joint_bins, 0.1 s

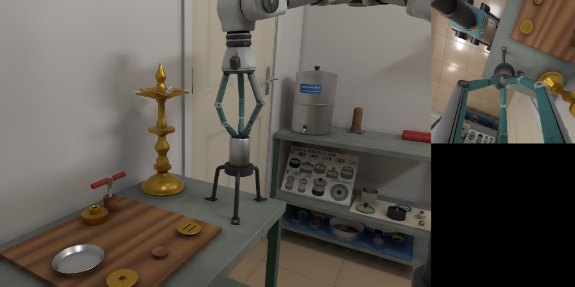R joints 115 50 -114 126 100 -79 78, 473 -193 207, -5 -3 -100, 99 -11 -4, 18, tips 0 -15 200, 13 8 200, -14 8 200. Torso joints 356. Camera 78 528 400, 52 -81 -27, -84 -55 2

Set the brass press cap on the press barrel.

128 128 128 128 128 128 128 28 128 127 128 128 128 128 128 128 128 128
